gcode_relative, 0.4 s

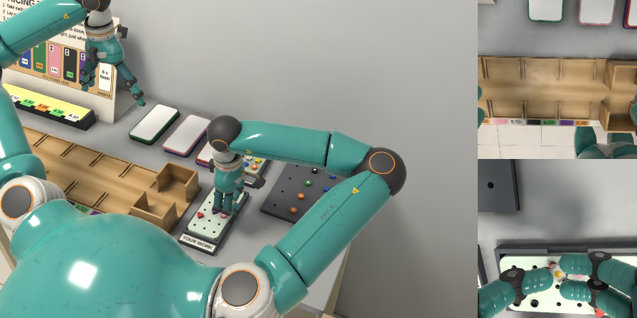R 392 -59 57, 12 -1 -99, -99 -2 -12, 4, tips 0 -12 129, 12 10 131, -12 9 131. L 427 266 246, 0 0 -100, 0 -100 0, 126, tips 0 75 145, 12 -74 147, -12 -74 147. Base. Camera -287 -416 928, 65 33 -69, 45 -89 0

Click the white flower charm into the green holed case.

T1 G91 G1 X-38.3 Y35.9 Z-4.2 A0.0 B0.0 C0.0 S0.0
